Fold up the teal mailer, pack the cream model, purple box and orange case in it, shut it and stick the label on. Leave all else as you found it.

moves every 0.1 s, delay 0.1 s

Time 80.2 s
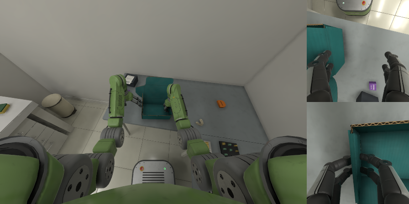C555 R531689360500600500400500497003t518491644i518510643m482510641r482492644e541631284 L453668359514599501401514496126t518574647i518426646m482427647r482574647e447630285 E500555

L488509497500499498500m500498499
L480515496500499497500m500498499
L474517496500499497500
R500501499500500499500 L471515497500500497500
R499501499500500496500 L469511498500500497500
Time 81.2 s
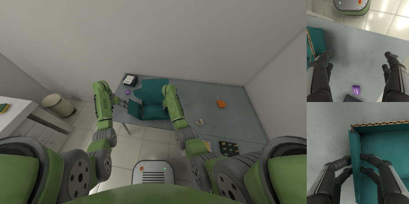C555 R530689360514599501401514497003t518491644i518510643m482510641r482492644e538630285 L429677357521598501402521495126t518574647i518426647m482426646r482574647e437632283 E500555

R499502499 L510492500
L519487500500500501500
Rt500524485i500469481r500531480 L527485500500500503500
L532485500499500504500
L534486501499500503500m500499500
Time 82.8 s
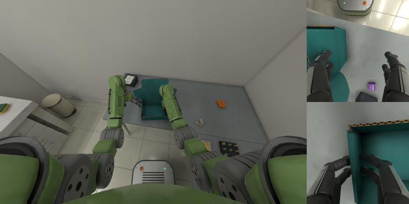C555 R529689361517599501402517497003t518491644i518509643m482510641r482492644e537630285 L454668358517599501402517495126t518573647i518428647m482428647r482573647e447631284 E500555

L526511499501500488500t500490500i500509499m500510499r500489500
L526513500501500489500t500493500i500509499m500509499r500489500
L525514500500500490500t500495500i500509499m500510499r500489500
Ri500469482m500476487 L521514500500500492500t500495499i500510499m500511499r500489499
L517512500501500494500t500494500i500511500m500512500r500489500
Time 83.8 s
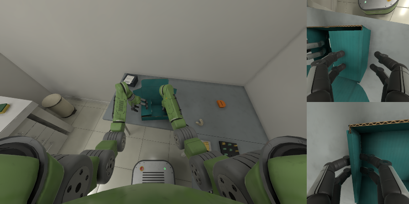C555 R529689361517599501402517497003t518491644i518509643m482510641r482492644e537630285 L474677359541591502409541495070t518546647i518460646m482461646r482540647e448636282 E500555

R500501499500500500500 L506499499t500499500i500505500m500505500r500494500
R500501499500500502500 L508501500t500489498i500519497m500519497r500479496
R501501499500500504500 L510503500t500479495i500531491m500530491r500468490
R501501499500500506500 L508505500500500501500t500480496i500529492m500529492r500472492
R500501499499500507500 L508507499499500502500t500505502i500485503m500484503r500507502
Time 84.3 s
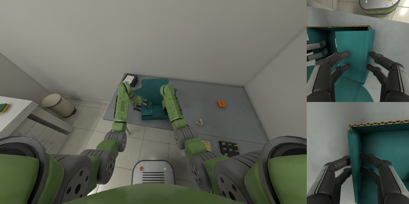C555 R530689361514599501401514497003t518491644i518509643m482510641r482491644e537630285 L477677359540591503409541495038t518531645i518477644m482478644r482530645e449636282 E500555

R498501498499500507500t501525484i500470483r500532479 L508509499499500504500t500510503i500472506m500471507r500512503
R498501498499500506500 L508514498499501506500t500511502i500466506m500465506r500513502
R498501498500499506500 L506516499499501509500i500477501m500476501r500508500
R498501499500499506500 L503515499500500511500t500503500i500487500m500486500r500504500
R498501498500500504500i500469481 L501510498t500494499i500510499m500510499r500492499
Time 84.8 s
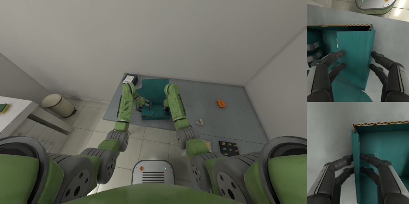C555 R529689361504600500400504497003t519491643i518510643m482510642r482492644e539630284 L479682359532595502406532495068t518540647i518456647m482456647r482540647e452636282 E500555

Lt500481496i500533495m500533495r500473494
R498501499499500501500 L499504498499500502500t500485497i500527497m500527497r500480496
R498501499 L500503498i500523498r500481497
Lt500485498m500517498r500480497
Li500515497m500516497r500479497
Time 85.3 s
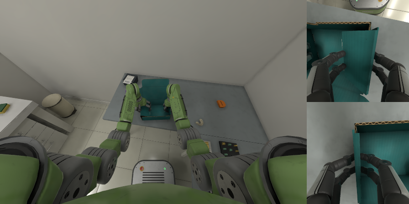C555 R530689361501600500400501497003t519491643i518510644m482511642r482492643e541631285 L479684359524597501403524494059t518538646i518463647m482462647r482538646e454636283 E500555

Lt500484498i500516497m500517497r500478497
L504500499t500482497i500517496m500518496r500476496
L502501500500501499500t500481497i500519496m500519496r500475495
L501503501500501502500t500480496i500519495m500520495r500473494
L501504501500501503500t500480496i500521495m500521495r500473494
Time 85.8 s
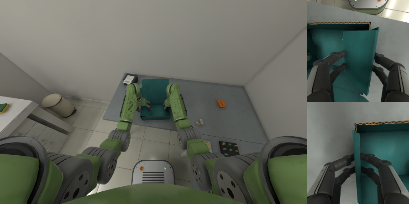C555 R530689361501600500400501497003t519491643i518510644m482511642r482492643e541631284 L479685359523597501403523495057t518537646i518464647m482464647r482537646e454636283 E500555

L501503500500501503500t500481496i500523494m500523494r500473494
L501503500500500503500t500482496i500525493m500525493
L500504500500500504500t500482496i500526492m500527492r500474494
L500504500500500504500i500528492m500528492
L499504499500500504500i500529491m500530491r500475494
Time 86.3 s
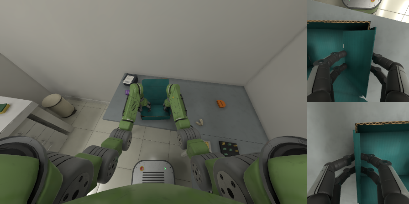C555 R530689361500600500400500497003t519491643i518510644m482511642r482492643e540631285 L478686360512599501401512495050t519531645i518465647m482464647r482530644e456635284 E500555

L498504499500500503500t500484496i500530490m500531490r500475494
L498504499500500503500t500484496i500531489m500532489r500475494
L498503499500500503500t500484496i500531488m500532488r500475493
L498502499500500503500t500485496i500532488m500532488r500475493
L498500500500500501500
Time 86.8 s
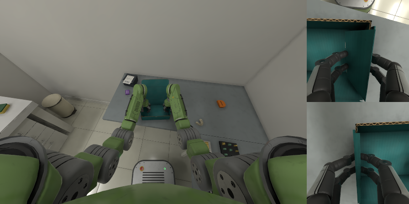C555 R529689360500600500400500497003t519492643i518510644m482511642r482492643e540631284 L476689359501600500400501495040t519525644i518470647m482469647r482525644e458634284 E500555

L500499499t500479493i500519492m500520492r500470488
L500499499t500479492i500514495m500514495r500470487
L500500499t500479492i500514494m500515494r500470486
L500500499t500480491i500516492m500517492r500470484
L499501499t500480490i500518491m500518491r500470483
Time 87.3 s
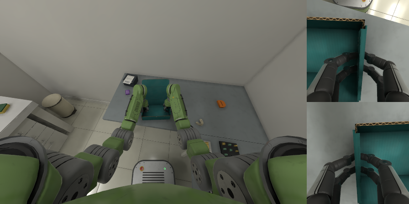C555 R530689361500600500400500497003t519491643i518510644m482511642r482492643e541631284 L474689359499600500400499495003t519514643i518495639m482494639r482513643e458634284 E500555

L498502499t500479489i500519490m500520489r500469482
L498502499i500520490
Rt499523485i500468480m500475486r500531480 L497502499
L497502499
hold
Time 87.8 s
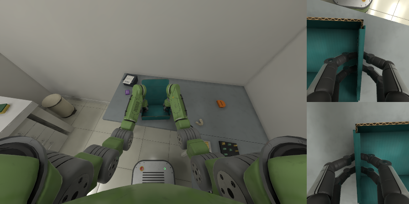C555 R529689361500600500400500497003t519492643i518510644m482511642r482492643e540631285 L473689359500600500400500495003t519512643i518494640m482493640r482512643e457635284 E500555

R497501499 L497502499
R495500500500501500500 L494502503500502500500
R491500502500503500500 L491501507500503500500
R490499503500503500500 L489501510500503500500i500520490m500520490r500469481
R490499503500503500500 L490500510500503500500
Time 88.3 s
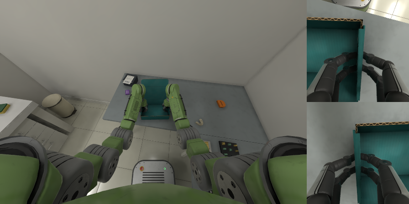C555 R528689361500600500400500500003t518491643i518510644m482511642r482492643e539630285 L472689361500600500400500497003t519512643i518493640m482493640r482512643e456634286 E500555

R493499502 L493500506
hold
hold
hold
B502500499
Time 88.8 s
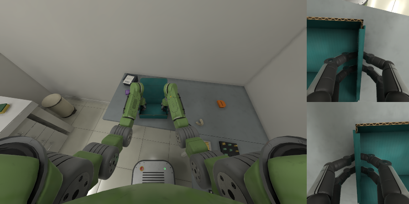C555 R525689362500600500400500502003t518492643i518510644m482511642r482492643e539630286 L469689363500600500400500500003t519512643i518493640m482493640r482512643e456633287 E500555

B510499495
B520497490
B531496485
Lt500479488i500519491m500520490r500469480 B539495481
B545494478
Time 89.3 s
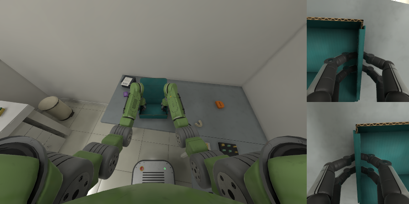C555 R526689363500600500400500502003t518492643i518510644m482511642r482492643e539630288 L470689365500600500400500500003t519512643i518493640m482493640r482512643e457633290 E500555

B548493476
B548493476
B545493477
B541494479
B534495482
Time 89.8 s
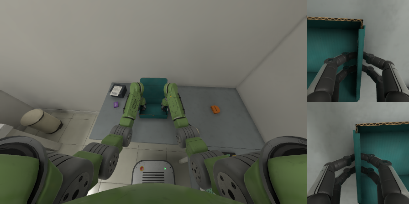C556 R525689362500600500400500502003t518492643i518510644m482511642r482492643e539630285 L469689363500600500400500500003t519512643i518493640m482493640r482511643e456633287 E500555

Lm500520491r500468479 B525496487
B515498493
hold
hold
Rt501523486i500467479r500530481
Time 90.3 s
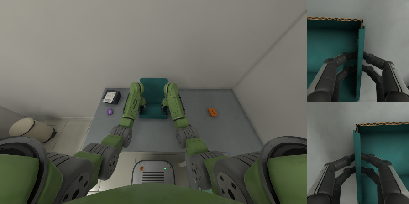C556 R525689361500600500400500503003t518492643i518510644m482511642r482492643e538630284 L469689362500600500400500500003t519512643i518493640m482492641r482511643e455633286 E500555

hold
hold
hold
hold
Li500519491r500468478
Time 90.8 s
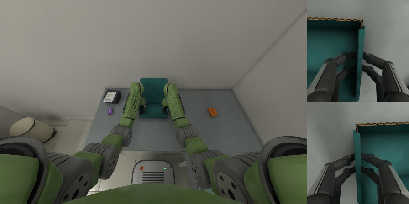C555 R525689362500600500400500502003t519492643i518510644m482511642r482492643e539630286 L469689364500600500400500500003t519512643i518493641m482492641r482511643e456633287 E500555

hold
hold
R500501499t500520489i500471483m500478488r500526484 L500500499t500482489i500516493m500517492r500472482
R500502499t500509496i500487494m500490496r500512495 L500502499t500492496i500507498m500508497r500487494
R500503499t500499500i500500501m500500501r500500501 L500503499t500501500i500500501m500500501r500500501
R500505499t500499500i500501500m500501500r500499500 L500505499t500501500i500499500m500499500r500501500
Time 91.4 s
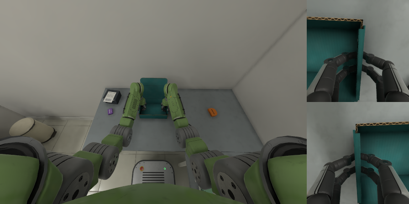C555 R525689362500600500400500502004t519491644i518511644m482511642r482491644e539630286 L469689364500600500400500500004t519512643i518492641m482492641r482512643e456633288 E500555

R500506499t500499500i500501500m500501500r500499500 L500506499t500501500i500499500m500498500r500501500
R500506499t500498500i500502500m500502500r500499500 L500506499t500502500i500498500m500498500r500501500
R500504500t500496500i500505500m500505500r500496500 L500503500t500504501i500495501m500495501r500505500
R500500499t500485501i500514501m500515502r500484501 L499499499t500515502i500483503m500483503r500515501
R500485499t500481502i500518501m500520503r500478501 L499485499t500516502i500476504m500477504r500519502
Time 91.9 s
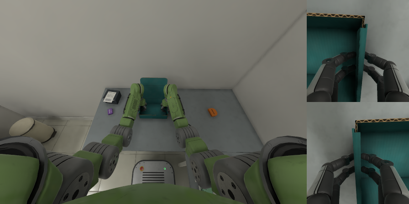C556 R525692362500600500400500502017t519484644i518517645m482518643r482485645e539630285 L469691363500600500400500500018t519519644i518485643m482485643r482518644e456633287 E500555

R500469500t500485502i500514502m500515503r500483502 L499469499t500512502i500475504m500476504r500513502
R499460501i500508501m500507501 L499461499500501500500i500488502m500481502
R501462501500499500500t500497501m500501501 L497462499i500498501m500492501
R509470501501499500500 L489470499501501500500i500502500m500501500r500499500
R518481500502500500500 L481481499502500500500t500495499i500508499m500512499r500493499
